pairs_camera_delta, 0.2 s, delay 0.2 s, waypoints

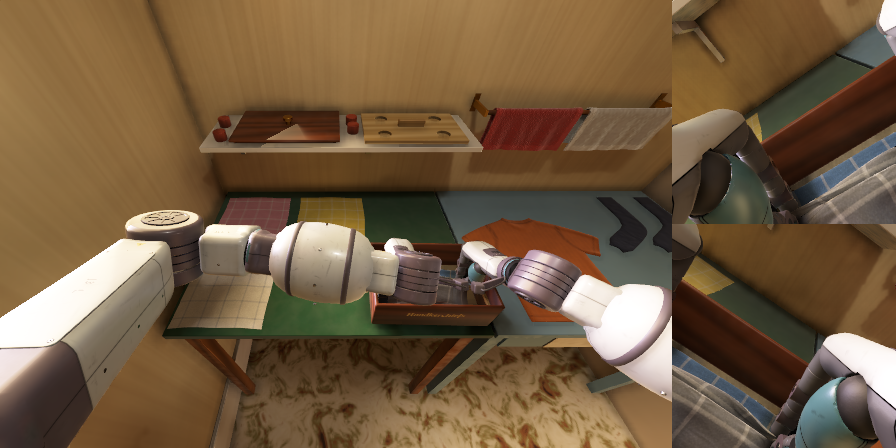R 344 142 702, 0 61 79, 0 -79 61, 0, tips 19 42 154, 26 61 154, 6 60 155. L 160 135 706, -1 60 80, 0 80 -60, 0, tips 20 -44 152, 27 -59 154, 7 -53 150. Base. Head 0 46. Camera 683, 0 -70 -72

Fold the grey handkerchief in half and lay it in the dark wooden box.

R: position x=+1 y=-3 z=+18 rotation rx=-2.2 ry=-0.2 rz=-0.2 thumb thumb_x=+6 thumb_y=+30 thumb_z=-11 index index_x=+3 index_y=-18 index_z=-8 middle middle_x=+1 middle_y=-9 middle_z=-5 | L: position x=+0 y=-2 z=+18 rotation rx=-1.6 ry=+0.3 rz=-0.2 thumb thumb_x=+4 thumb_y=-18 thumb_z=-7 index index_x=+2 index_y=+15 index_z=-6 middle middle_x=+0 middle_y=+1 middle_z=-1 | base forward=+1 left=+0 turn_left=+0.0
